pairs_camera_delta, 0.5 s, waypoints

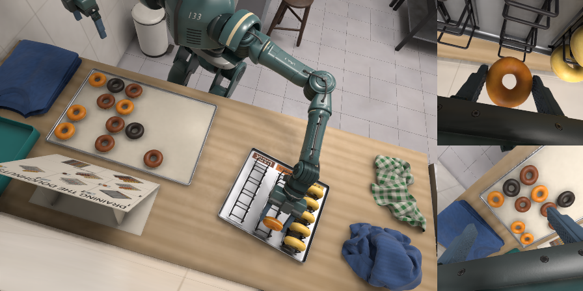R -427 -400 834, -9 41 91, 78 60 -19, 110. L 181 257 835, -39 84 39, 88 46 -11, 67. Base. Camera 1738, 9 -41 -91

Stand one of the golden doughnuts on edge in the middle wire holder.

L: position x=-6 y=+19 z=+24 rotation rx=+0.0 ry=+0.1 rz=+0.0 grip=-1 | base forward=+0 left=+0 turn_left=+0.0
